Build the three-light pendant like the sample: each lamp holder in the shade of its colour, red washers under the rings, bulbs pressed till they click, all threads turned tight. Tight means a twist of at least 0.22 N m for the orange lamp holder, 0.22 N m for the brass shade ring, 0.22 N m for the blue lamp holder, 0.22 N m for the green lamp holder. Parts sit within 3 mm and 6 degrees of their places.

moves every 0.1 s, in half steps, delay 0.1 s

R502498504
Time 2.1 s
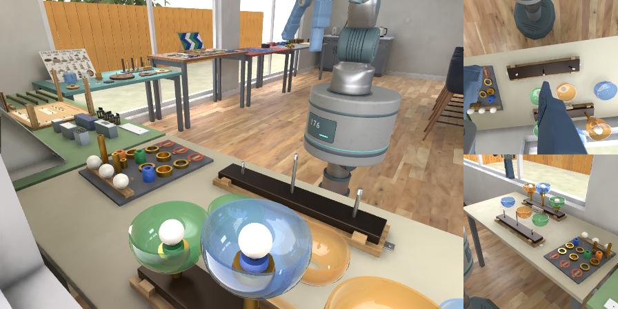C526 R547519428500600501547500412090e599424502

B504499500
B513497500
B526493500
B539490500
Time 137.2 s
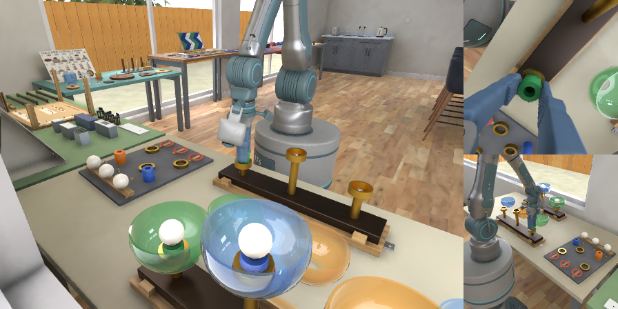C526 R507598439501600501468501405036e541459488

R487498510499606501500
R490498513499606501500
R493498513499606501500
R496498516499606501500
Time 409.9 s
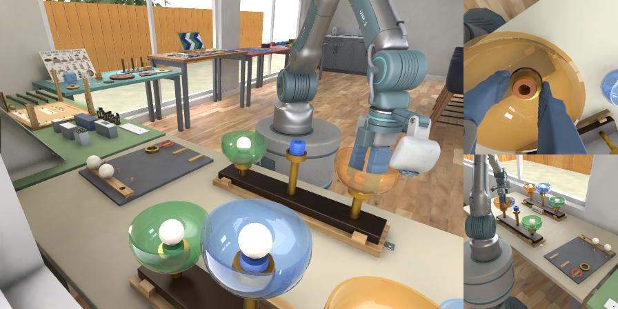C526 R576588384500600494510494401054e566467465

R503498503499506499500
R503498503497506500500
R502498504497510500500
R500498503499512499500
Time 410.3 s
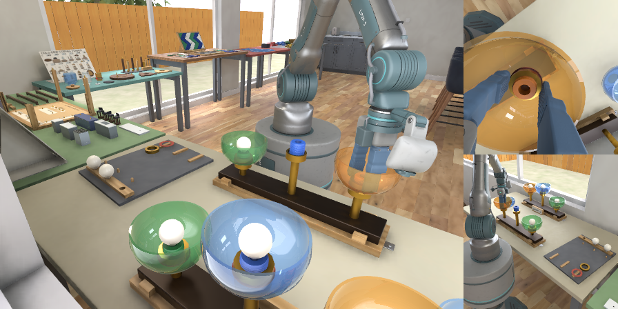C526 R576588384500600494506494400054e566467464

R500498503499512499500
R502498504497510500500
R502498504497510500500
R500498503499510499500
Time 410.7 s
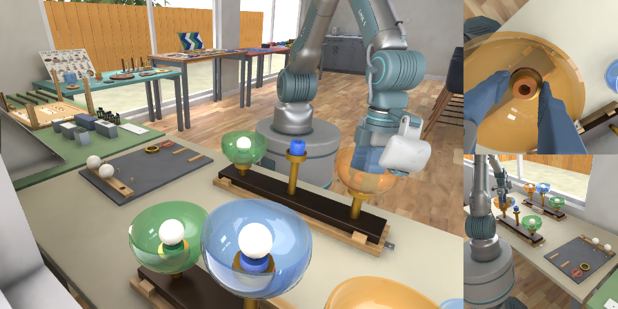C526 R575588384499600494497494400054e566467465

R500498503499510499500
R502498504497510500500
R503498503499506501500
R503498503499504501500
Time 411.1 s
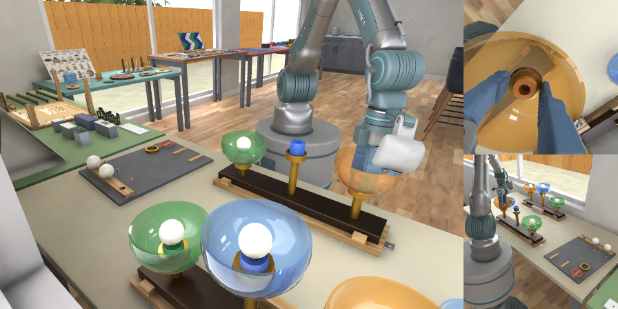C526 R574588384499600494490494401054e566467465

R503498503499504499500
R503498503499504499500
hold
R503498503499504501500
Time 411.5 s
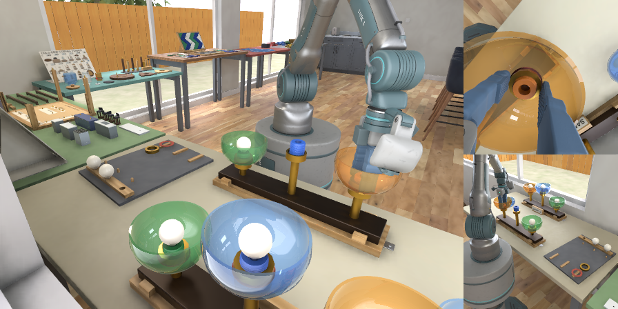C526 R574588384499600494487494401054e566467465

R502498504497508500500
R502498504499510499500
R502498504499510499500
R502498504499510501500
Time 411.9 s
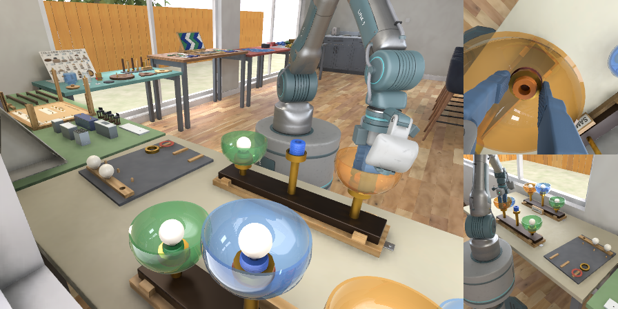C526 R574588384499600494481494402054e566467465

R502498504499512501500
R502498504499510499500
R503498503499506499500
R503498503499506499500
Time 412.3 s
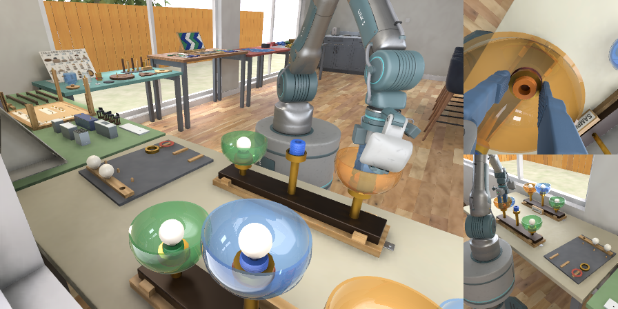C526 R573588384498600494475494403054e566467465

R500498503500500500500
hold
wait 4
R500498503500502500500
R500498503500506500500
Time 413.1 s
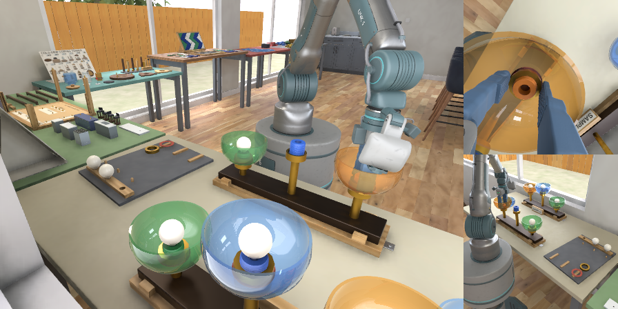C526 R573588384498600494474494404054e566467465

hold
hold
R500498503500504500500
R500498503500506500500
hold
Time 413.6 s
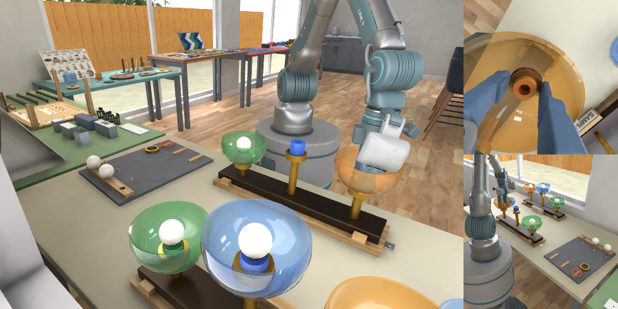C526 R573588384498600494472494404054e566467465

hold
R500498503500502500510
R500498503500502500508
hold
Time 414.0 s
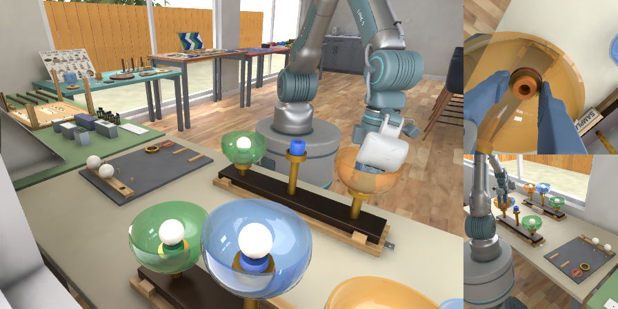C526 R573588384498600494471494405054e566467465

hold
R502494504
R502472504
R500444503
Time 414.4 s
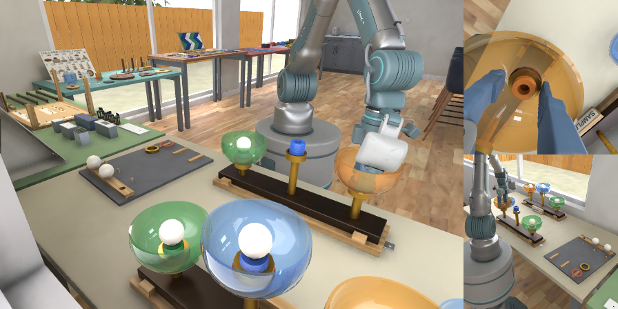C526 R573588384498600494470494405062e566467465

R500418500
R499408501
R487418507500502500500
R468438513500504500500
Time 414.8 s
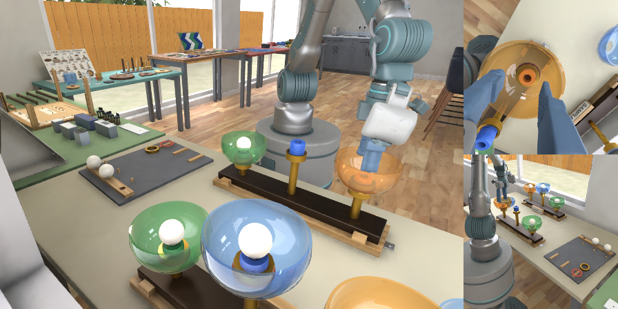C526 R573573384498600494470494405062e565463472

R437462523500504500500
R412480532501506501500
R399492536501506501500
R397502535501506501500
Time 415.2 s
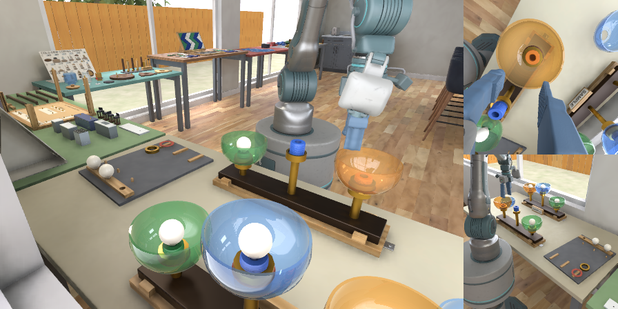C526 R560563388498600494467494406062e560460479

R397508535500508500500
R396512536501508501500
R396512536501508501500
R399514536501508501500
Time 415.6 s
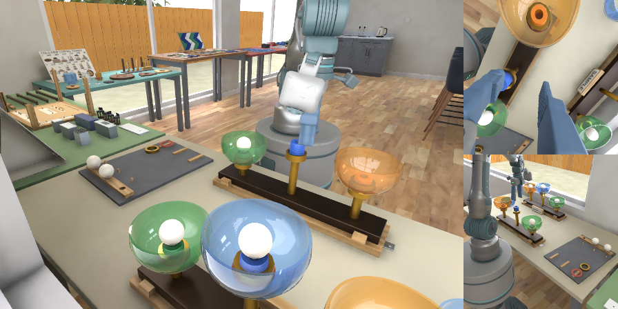C526 R537565395499600495462495408062e554459483

R397516535501508501500
R397518535501508501500
R396518536501510501500
R398518537501510501500
